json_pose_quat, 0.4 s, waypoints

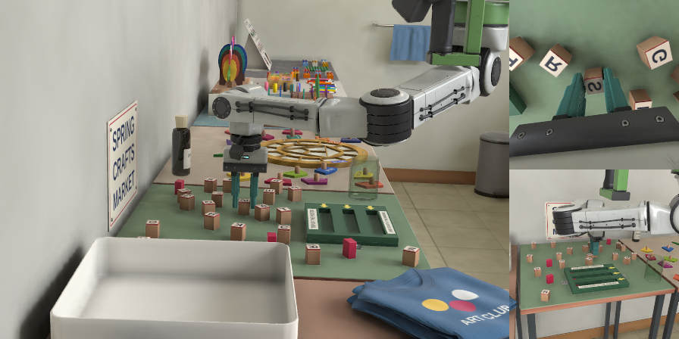R 825 101 29, 0 0 -100, 100 -1 0, 29. Base. Camera 769 1767 508, 2 -97 -24, -100 -3 3
{"arm": {"position": [0.825, 0.101, 0.029], "rotation": [0.001, -0.710, -0.704, 0.001], "gripper": 0.029}, "base": [0.000, 0.000, 0.000]}

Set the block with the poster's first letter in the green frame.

{"arm": {"position": [0.821, 0.102, 0.034], "rotation": [0.001, -0.707, -0.707, 0.000], "gripper": 0.000}}
